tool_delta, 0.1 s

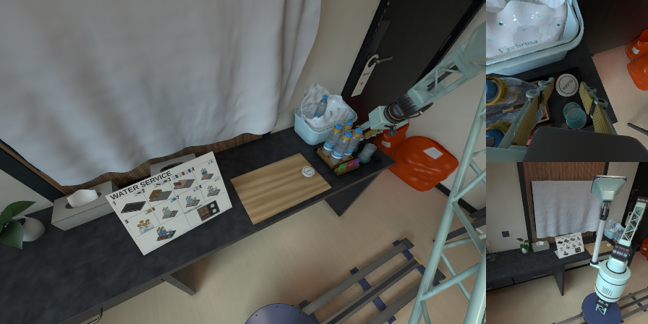R 653 702 800, 1 89 46, 100 0 -2, 73. Base. Camera 819, 0 76 65, 100 0 0

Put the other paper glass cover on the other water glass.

R515500470500500500499 B500500500
